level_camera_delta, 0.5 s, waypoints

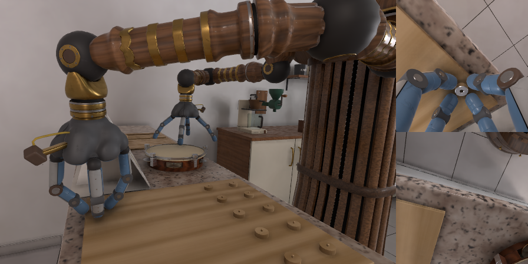R -55 212 1061, 0 100 -4, -7 -4 -100, 195, tips 0 -137 159, 138 0 162, 0 138 161, -138 0 162. L -198 224 444, -1 99 12, -89 4 -45, 26, tips 0 23 178, 23 0 177, 0 -23 179, -21 0 179. Base. Camera 1121, 1 16 99, 100 -3 0

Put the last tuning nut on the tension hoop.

R500503501504500500500t500499500i500500500m501493505r499500500 L499478498497500500501t500500501i501500502m500500500r498500500 B500500500
